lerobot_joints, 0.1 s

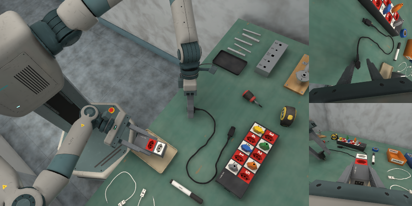R joints 76 -5 -110 116 2 -94 -78, 530 222 78, 82 41 -39, 45 -89 0, 50. L joints -33 106 5 117 99 -30 73, 516 443 41, 35 -32 -88, 65 -60 47, 48. Torso joints 647. Camera 799 182 893, -43 18 -88, 63 76 -15
{"right_j1.pos": 75.6, "right_j2.pos": -4.6, "right_j3.pos": -109.9, "right_j4.pos": 116.1, "right_j5.pos": 2.4, "right_j6.pos": -93.7, "right_j7.pos": -77.8, "right_grip.pos": 39, "left_j1.pos": -33.2, "left_j2.pos": 106.5, "left_j3.pos": 4.8, "left_j4.pos": 117.0, "left_j5.pos": 98.8, "left_j6.pos": -30.0, "left_j7.pos": 73.2, "left_grip.pos": 37, "t1.pos": 646.6}

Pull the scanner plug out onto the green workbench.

{"right_j1.pos": 75.6, "right_j2.pos": -4.6, "right_j3.pos": -109.9, "right_j4.pos": 116.1, "right_j5.pos": 2.4, "right_j6.pos": -93.7, "right_j7.pos": -77.8, "right_grip.pos": 31, "left_j1.pos": -30.3, "left_j2.pos": 105.6, "left_j3.pos": 3.4, "left_j4.pos": 117.3, "left_j5.pos": 99.1, "left_j6.pos": -31.7, "left_j7.pos": 72.7, "left_grip.pos": 37, "t1.pos": 646.7}
